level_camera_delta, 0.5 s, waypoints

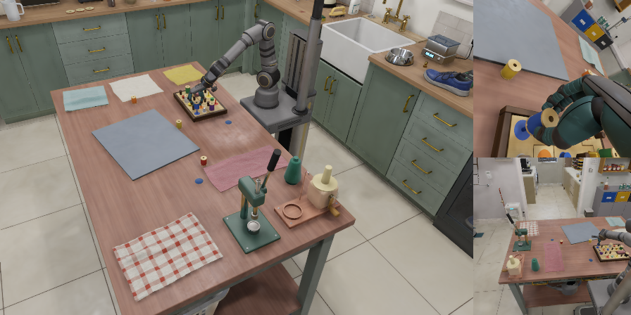R -166 992 1567, 0 100 0, -100 0 5, 21, tips 12 22 104, 20 55 105, 6 56 104. Base. Camera 1084, 2 65 76, 100 -4 0

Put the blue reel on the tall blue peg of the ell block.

R500511500500500499485t501509498i499495499m500497499
